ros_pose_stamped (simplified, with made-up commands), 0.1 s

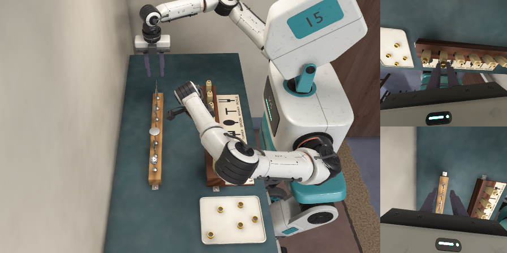R 541 -302 179, 0 0 -100, -100 0 0, 42. L 329 24 149, -36 -9 -93, 25 -97 -1, 18. Base. Camera 438 804 1106, -2 -66 -75, -100 3 0
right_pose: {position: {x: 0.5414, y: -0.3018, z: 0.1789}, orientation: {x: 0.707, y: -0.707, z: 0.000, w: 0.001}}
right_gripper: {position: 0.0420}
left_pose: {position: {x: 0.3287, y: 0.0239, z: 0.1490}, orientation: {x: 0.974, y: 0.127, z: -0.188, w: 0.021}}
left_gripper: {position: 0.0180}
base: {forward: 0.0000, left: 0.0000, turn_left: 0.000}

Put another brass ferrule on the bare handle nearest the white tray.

right_pose: {position: {x: 0.5413, y: -0.3015, z: 0.1790}, orientation: {x: 0.707, y: -0.707, z: 0.000, w: 0.000}}
left_pose: {position: {x: 0.3249, y: 0.0225, z: 0.1464}, orientation: {x: 0.974, y: 0.127, z: -0.188, w: 0.022}}
left_gripper: {position: 0.0121}
